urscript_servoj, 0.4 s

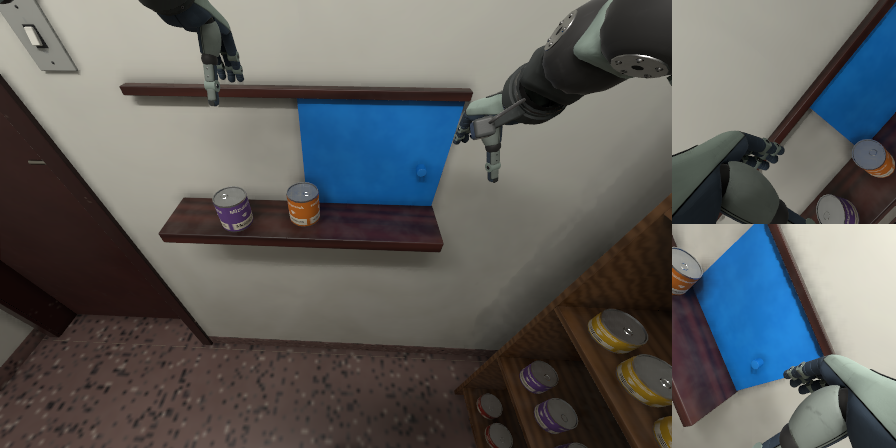R joints 162 28 48 96 60 -22 -42, 520 -195 253, 12 -17 -98, 97 23 8, 81, tips 13 -10 103, 18 89 104, 3 90 105, -11 90 102. L joints 162 7 28 63 51 -55 -34, 549 183 340, 0 0 -100, -100 0 0, 81, tips 13 10 103, 18 -89 104, 3 -89 105, -11 -90 102. Torso joints 769. Camera 136 3 475, 71 3 -70, 5 -100 0
servoj([2.8251, 0.4851, 0.8360, 1.6794, 1.0456, -0.3922, -0.7255]) # right
rq_move(0) # right
set_thumb([0.013, -0.010, 0.103]) # right
set_index([0.018, 0.089, 0.104]) # right
set_middle([0.003, 0.090, 0.105]) # right
set_ring([-0.011, 0.090, 0.102]) # right
servoj([2.8226, 0.1183, 0.4869, 1.0992, 0.8878, -0.9610, -0.5855]) # left
rq_move(0) # left
set_thumb([0.013, 0.010, 0.103]) # left
set_index([0.018, -0.089, 0.104]) # left
set_middle([0.003, -0.089, 0.105]) # left
set_ring([-0.011, -0.090, 0.102]) # left
set_torso([0.769])

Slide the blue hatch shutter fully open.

servoj([2.7627, 0.5541, 0.7608, 1.7927, 0.8726, -0.1747, -0.9719]) # right
